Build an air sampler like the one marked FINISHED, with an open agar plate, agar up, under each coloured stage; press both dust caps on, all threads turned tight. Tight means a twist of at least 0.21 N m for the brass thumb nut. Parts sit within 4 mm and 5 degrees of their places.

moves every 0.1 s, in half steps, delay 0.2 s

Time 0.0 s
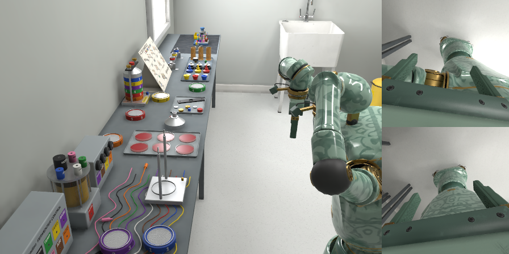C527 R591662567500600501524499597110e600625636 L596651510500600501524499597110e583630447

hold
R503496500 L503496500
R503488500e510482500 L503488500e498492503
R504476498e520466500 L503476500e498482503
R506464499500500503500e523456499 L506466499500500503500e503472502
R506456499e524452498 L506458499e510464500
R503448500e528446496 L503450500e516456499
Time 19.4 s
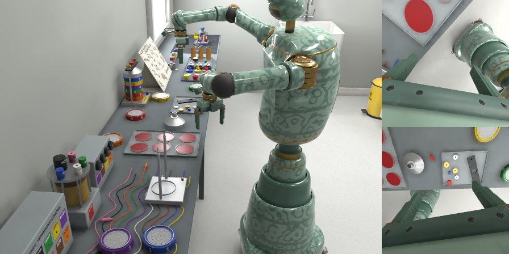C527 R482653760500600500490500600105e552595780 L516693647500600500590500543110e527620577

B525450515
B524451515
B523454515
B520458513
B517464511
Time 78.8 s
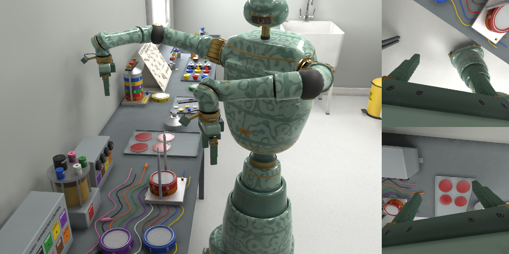C527 R404657656500600500479500598105e458604705 L511660525500600500480500598101e583598518

B500500499
B500498493
B499496481
B499493466
B498491453
B497488442
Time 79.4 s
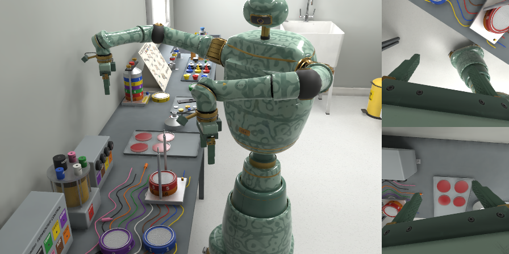C527 R405656661500600500482500598105e460604708 L508660527500600500482500598101e580598519

B497487434
B497486428
B496485425
B496485426
B497485429
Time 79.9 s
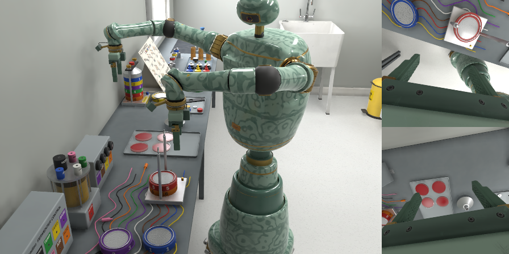C527 R410657705500600500504500600105e474604739 L482660552500600500504500600101e550598528

B497487434
B498489444
B498491455
B499493468
B499496481
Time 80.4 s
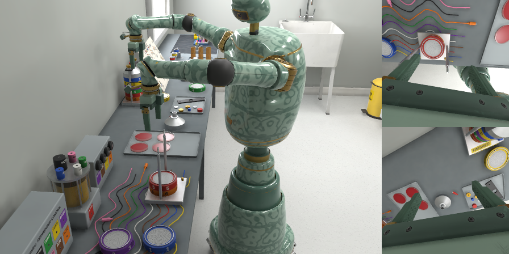C527 R428657753500600500529500596105e499604769 L459660586500600500529500596101e519598546

B500498491
B501497488
B502495475
B503492460
B504490447
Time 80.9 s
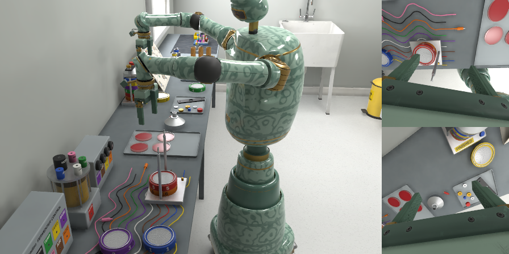C527 R436656765500600500536500593105e508604777 L454660597500600500536500593101e511598553

B505487437
B505486431
B505485427
B505485425
B505485428
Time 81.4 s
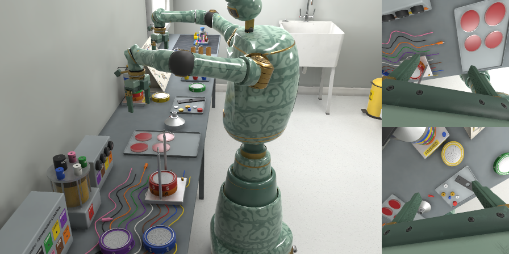C527 R457657797500600500554500584105e530604794 L442660628500600500554500584101e489598573

B505486433
B504488442
B503491452
B502493465
B502496480
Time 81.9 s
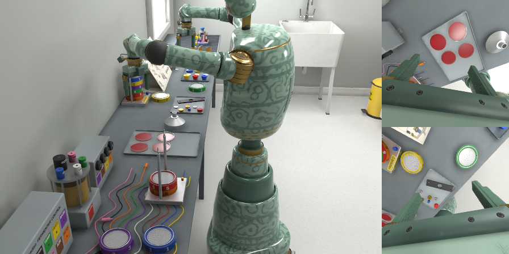C527 R493657830500600500573500568105e563604808 L435660671500600500574500568101e467598605

hold
hold
hold
hold
hold
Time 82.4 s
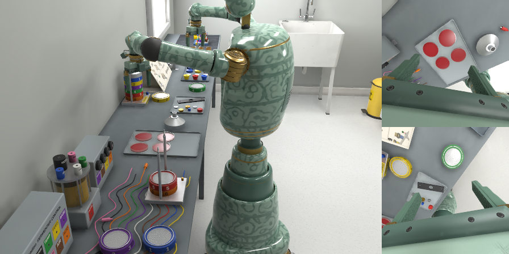C527 R504657837500600500578500563105e572604810 L435660682500600500578500563101e462598614

hold
hold
hold
hold
R502510504 L502510501
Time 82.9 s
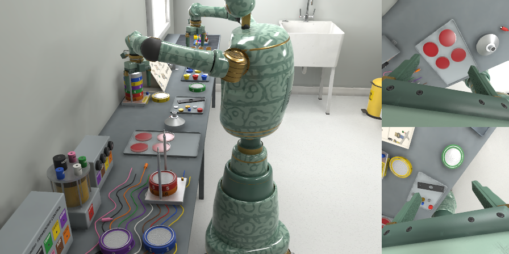C527 R504657836500600500578500563105e572604810 L436660681500600500578500563101e462598614

R501524508 L502524501
R501546516 L502546501
R503568522 L503566502
R504584528 L502582504
R505592534 L502592504
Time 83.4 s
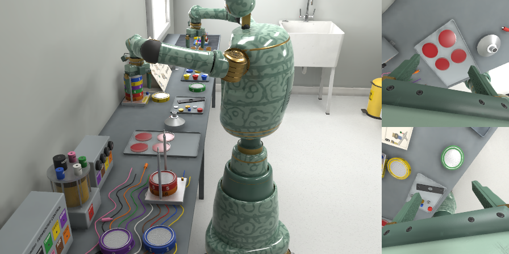C527 R504662838500600500578500563105e572606811 L436666682500600500578500563101e462601615

R504596535 L505598504
R504598532 L505598504
R504598528502500501500 L505598504
R504598525 L502596504
R501592518e462538492 L502588504
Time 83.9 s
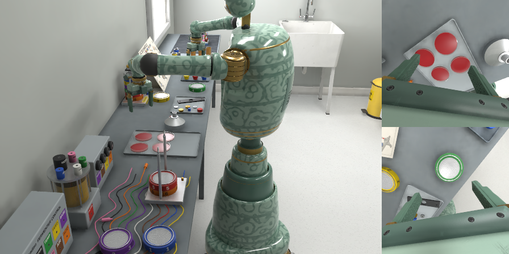C527 R505687846500600499578500563105e566614811 L436690683500600500578500563101e460615617

R500580510 L502576504
R501556506 L503552502
R502534501 L503530500
R502514501 L503514500
hold
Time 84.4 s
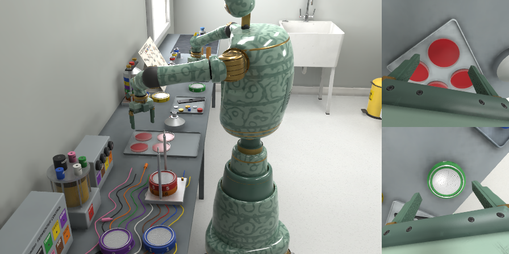C527 R506709851500600499578500563105e557625809 L436712684500600500578500563101e461629622

hold
hold
R502508497 L500512497e501502506
R504520495 L498528496
R506534492 L498538493
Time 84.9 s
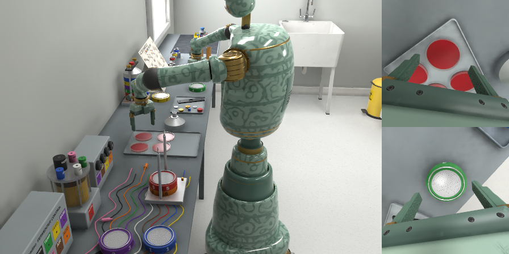C527 R506711851500600500578500563105e556626808 L437714684500600500578500563101e461630622

R506542492 L500542493
R506540492 L501534496
R504532495 L501526498
R504522498503500500500 L500512500
R501518498 L500504500
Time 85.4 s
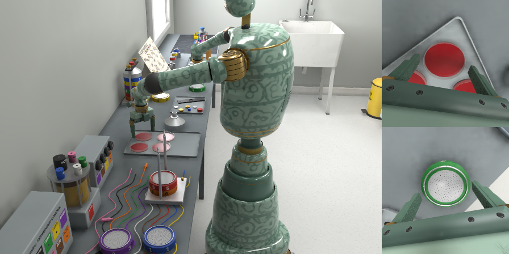C527 R507721849500600500578500563105e555630807 L436724683500600500578500563101e462635624

R501510498500500500500
hold
hold
R502500501500500500483 L501498498500500500483
hold
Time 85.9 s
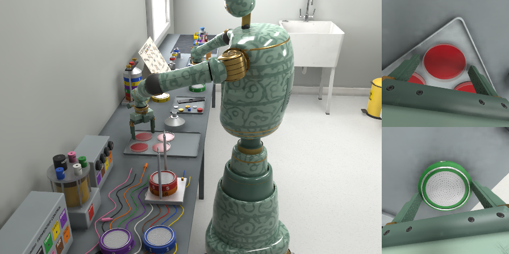C527 R507724849500600500578500563105e554633806 L436725683500600500578500563101e462637624

hold
hold
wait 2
R501486498 L500488500
R500468497500496500500 L502474501
R499438492500494500500 L506450502500502500500
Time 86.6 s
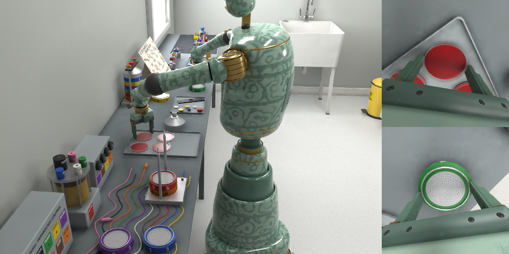C527 R507724849500600500578499563096e554633806 L436725683500600500578500563086e462637624

R497414483500488500500 L512430504500504500500
R495400466499476502500e546440519 L521414508500508500500
R491402451499464502500e548444513 L533410512500512500500
R489416447500462500500 L544410518500514500500
R489430450500468500500 L551412522500516497500
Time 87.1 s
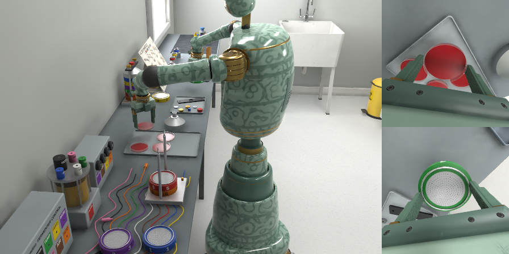C527 R506705844500600501568500573096e563622810 L439708685500600500580500559086e460627621

R491452458498476499500 L555416526500516497500
R493468462498482499500 L555416526498516499500e502438514
R491476461500484500500 L555416526500516500500
R490478456500482500500 L557416524500516500500
R486470435500474500500 L557416524498516499500
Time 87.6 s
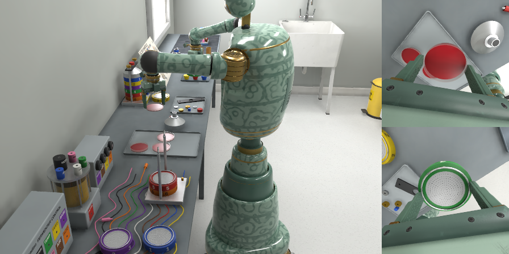C527 R504691832500600501549499587096e570615811 L453685691500600500588500547086e460612621

R480462416500466500500 L554418525498516499500
R478458405498460499500e488480499 L549424524501514498500
R478456397498458499500e484476498 L545434520501512498500
R476454393500458500500 L531452512498510499500
R476454393500458500500 L520472507
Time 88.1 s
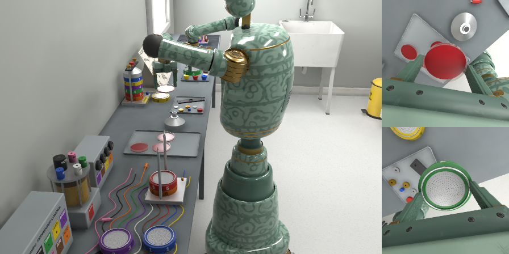C527 R499683813500600501521499598096e570612811 L467664697500600501594500534086e463597625

R475454395498458499500 L508486503500502500500
R475454395498458499500
R476454393498458499500
R478454395500458500500
R477456396499458502500e443462476
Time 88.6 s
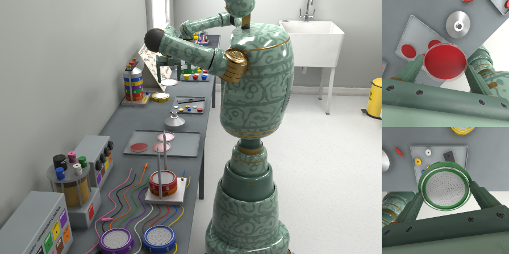C527 R493671785500600501483499599096e562606809 L471659699500600500595500530086e464592628

R477456396497458500500
R478456402498460499500
R482462413500464500500
R487472436500474500500
R492482460500484500500 L503498500
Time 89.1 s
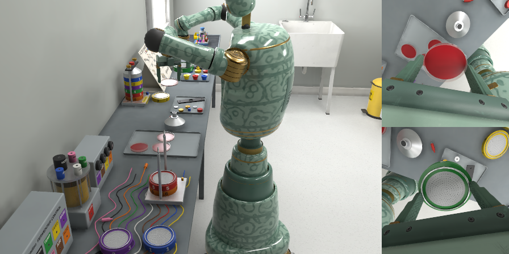C527 R487660758500600501447500585096e546597802 L471659699500600500595500531086e464592628

R496490482
R499496494499498502500
hold
hold
hold
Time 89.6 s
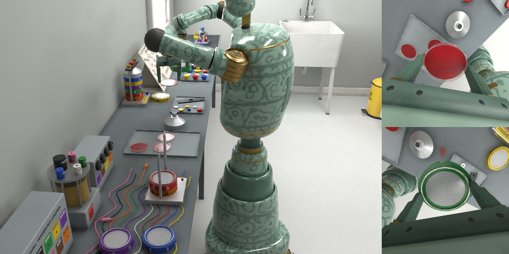C527 R485657751500600500439500579096e540594798 L471659699500600500595500531086e464592628

B499505501
B496513504
B493523507
B491531509
B489538511
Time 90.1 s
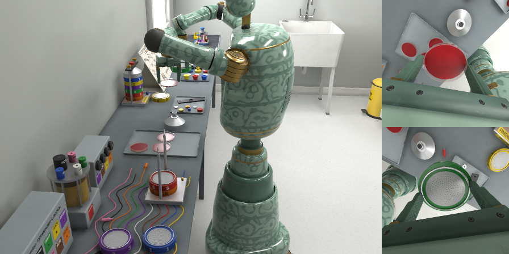C527 R485657747500600500438500579096e539594795 L471659695500600499595500531086e464592625

B488543513
B487547514
B486549514
B485550515
B486548514
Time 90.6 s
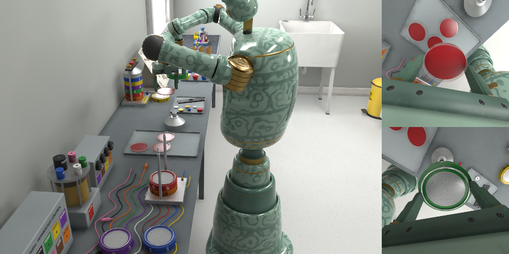C527 R480657720500600500435500576096e533594773 L469659667500600500593500536086e466592599

B487545513
R500498503 B489539511
B491531509
B493523507
B496514504
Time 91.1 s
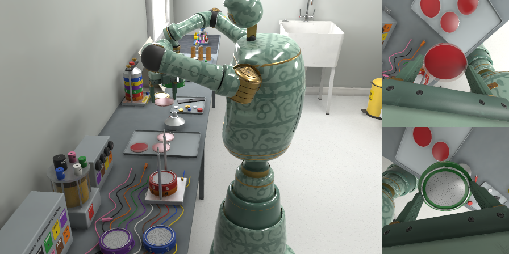C527 R477657690500600501431500572096e527594745 L468659637500600500592500540086e469592568

B498506502
B499507502
B498515505
B496526508
B493535511
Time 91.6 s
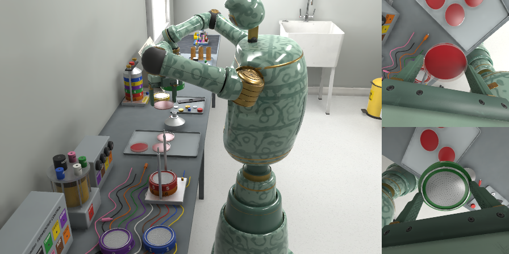C527 R477657684500600500430500572096e526594736 L468659630500600500591500541086e470592558

B492542513
B491547514
B491550515
B491552516
B491552516
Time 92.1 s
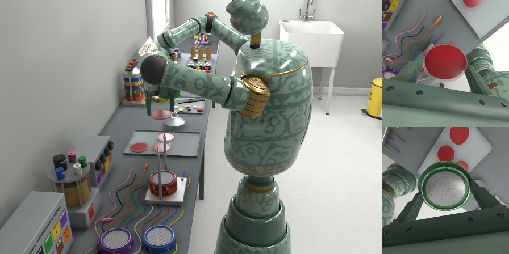C527 R473657657500600500427500568096e520594715 L467659603500600500589500545086e472592535

B491548514
B492542513
B493535511
B495528509
B497518505
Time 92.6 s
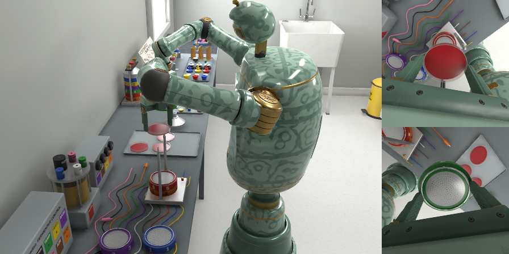C527 R470657625500600501423499564096e514594686 L467659571500600500587500550086e475592503

B499508502
hold
hold
hold
hold
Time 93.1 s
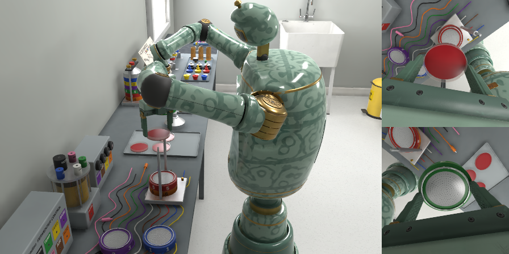C527 R470657618500600500423500563096e512594676 L468659564500600500586500551086e477592493

L507506508
L511516518500502500500
L512532521
L509550514
L508574506
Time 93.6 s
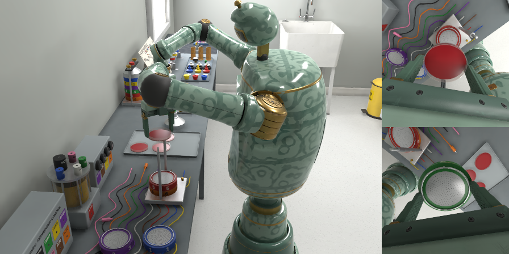C527 R470657618500600500423500563096e512594676 L469661567500600500586500550086e477593495

L504594501
L503608500
L503610500
L503604500502502501500
L503594500
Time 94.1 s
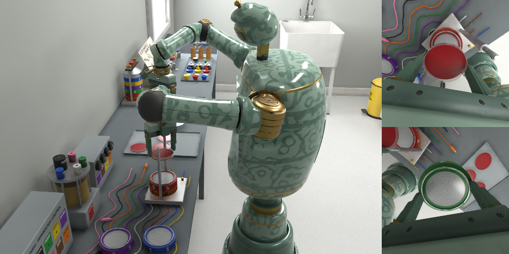C527 R470657618500600500423500563096e512594676 L470685568500600499586500551086e473606499

L503568500
L501544498
L501520498
hold
hold
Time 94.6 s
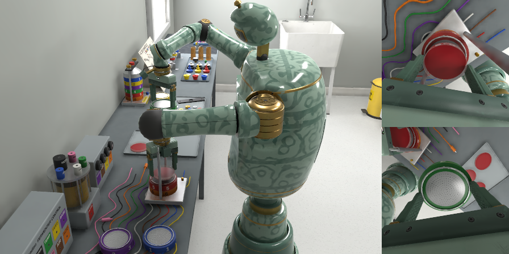C527 R470657618500600500423500563096e512594676 L470704568500600500587500550086e473621501

L498506503
L496516505
L499520504
L500516500
L501508498
hold
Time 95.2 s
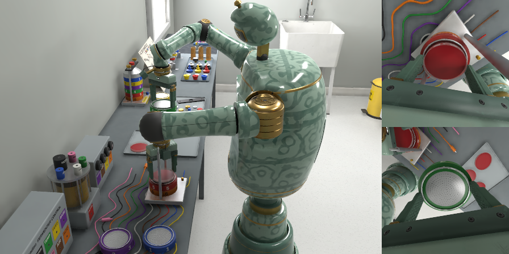C527 R470657618500600500423500563096e512594676 L469708569500600500586500550086e473624502

hold
L500500500500500500511
hold
hold
hold
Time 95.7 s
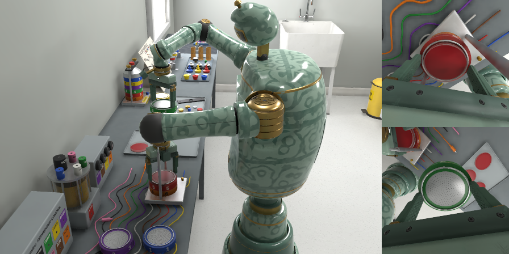C527 R470657618500600500423500563096e512594676 L469709569500600500586500550097e473625502

L502490501
L502478501
L501456498
L500428497
L500404500
L499392502
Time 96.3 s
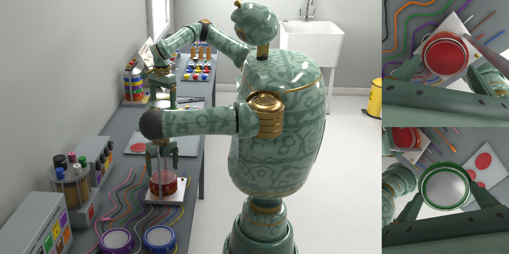C527 R470657618500600500423500563096e512594676 L469702568500600500587500550097e473622501

L500386500
L500384500
L498392496498498499508
L493404485
R502496494 L482430464500492500500
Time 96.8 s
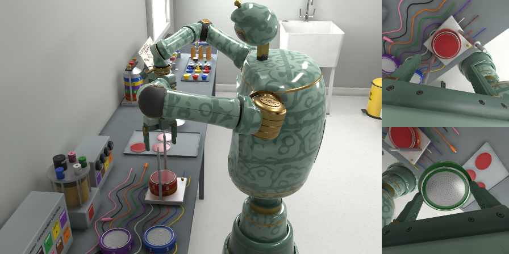C527 R470657618500600500423500563096e512594676 L469673568500600500587500550097e474602498

R502494484 L468462435500486500500
R502490464 L459486410498482499500
R501486441 L453496401500480500500
R501488421 L453502399500478500500
R501492407 L453508399500478500500
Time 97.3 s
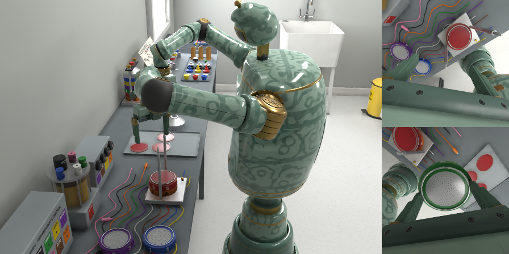C527 R470656613500600500423499563096e511593674 L462660553500600500581500559105e478593486

R503496401 L452516400498480499500
R503498398 L453526401498480499500
R503498398498500499500 L457536404500478500500
R505498399 L457546406499478502500
R504498406 L457552409499478502500
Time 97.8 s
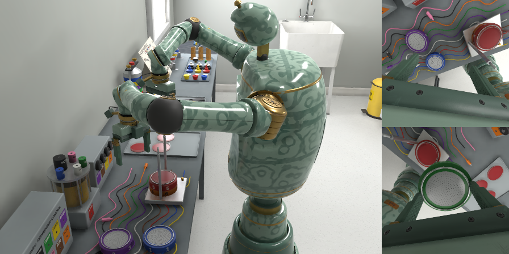C527 R470655588500600501423499563096e499588656 L448665526500600500567499574105e484598466

R504498421 L458554412500480500500
R501502444 L460558419500480500500
R501508468 L464566427499482502500
R502508487 L474580444499486502500
L487596471
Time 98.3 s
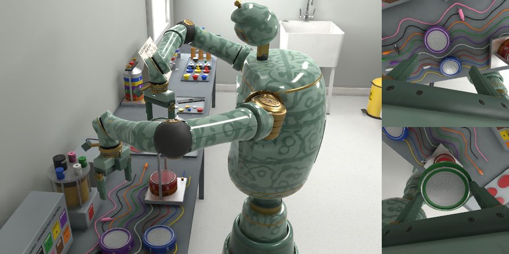C527 R471655568500600501423500563096e493586636 L437680502501600501552499586105e489608455

L496604492
L502600501
L502582504
L502556504
L502530504
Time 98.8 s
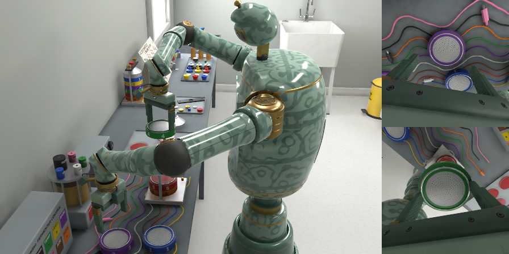C527 R471656567500600500423500563096e492587635 L434705495501600500548500588105e488621455

hold
hold
hold
hold
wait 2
R502500501 L499498502
